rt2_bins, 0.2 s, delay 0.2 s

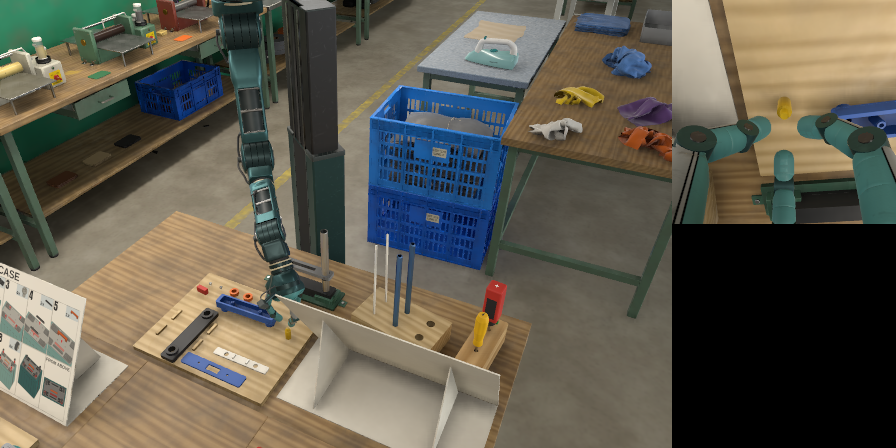R 149 462 93, 0 0 -100, 8 -100 0, 28, tips 0 -22 152, 19 11 153, -19 11 152. Base. Camera 431 1498 1166, -31 -75 -59, -92 39 -2

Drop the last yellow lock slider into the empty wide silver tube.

0 131 129 116 128 128 128 207 128 128 128 128 128 128 128 128 128 128 128 128
